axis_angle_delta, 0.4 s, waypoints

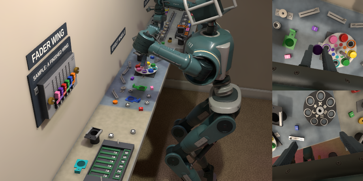R 363 -378 1018, -1 0 -100, -13 -99 0, 110. L 387 -3 970, 26 2 -97, 3 -100 -1, 24. Base. Camera 6 1742 1885, 20 -83 -53, -97 -23 0

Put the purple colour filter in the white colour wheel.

right position: 0.0 0.0 0.0
left position: -0.4 -3.8 -4.4; rotation: -0.18 -0.02 -0.98 2.0; gripper: 1.4
base: 0.0 0.0 0.0
